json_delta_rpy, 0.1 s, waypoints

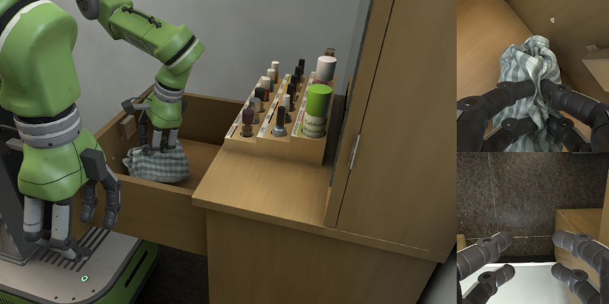R 453 -362 211, 0 0 -100, 0 100 0, 37, tips 19 -27 147, 18 27 147, -18 26 147, -18 -27 146. L 356 -14 97, -33 0 -94, -70 67 25, 0, tips 18 12 147, 18 -4 144, -18 0 140, -18 14 147. Base. Camera 725 -613 564, -24 78 -57, 95 30 1

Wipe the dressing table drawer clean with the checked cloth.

{"right": {"position": {"x": -0.1, "y": 0.5, "z": -0.1}, "rotation": {"roll": -0.2, "pitch": 0.1, "yaw": 0.9}, "thumb": {"thumb_x": 0.0, "thumb_y": -0.5, "thumb_z": 0.0}, "index": {"index_x": 0.0, "index_y": -0.1, "index_z": 0.0}, "middle": {"middle_x": 0.0, "middle_y": -0.4, "middle_z": -0.5}, "ring": {"ring_x": 0.0, "ring_y": -0.1, "ring_z": -0.1}}, "left": {"position": {"x": 22.3, "y": -28.7, "z": 24.4}, "rotation": {"roll": -6.4, "pitch": -7.0, "yaw": -12.7}, "thumb": {"thumb_x": 0.0, "thumb_y": -20.0, "thumb_z": -9.5}, "index": {"index_x": 0.0, "index_y": 20.0, "index_z": -10.9}, "middle": {"middle_x": 0.0, "middle_y": 11.9, "middle_z": -5.4}, "ring": {"ring_x": 0.0, "ring_y": -26.0, "ring_z": -14.0}}, "base": {"forward": 0.0, "left": -0.1, "turn_left": 0.0}}
